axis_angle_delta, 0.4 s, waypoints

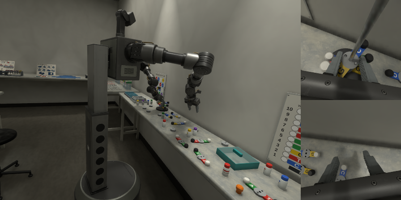R 559 -348 135, 50 9 -86, 17 -99 0, 58. L 589 81 89, 77 0 -64, 0 -100 0, 41. Base. Camera -413 -1085 467, 57 79 -24, 82 -56 9

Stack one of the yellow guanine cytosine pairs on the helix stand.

right position: 0.0 0.0 0.0
left position: 0.0 0.0 -0.1; gripper: 5.5
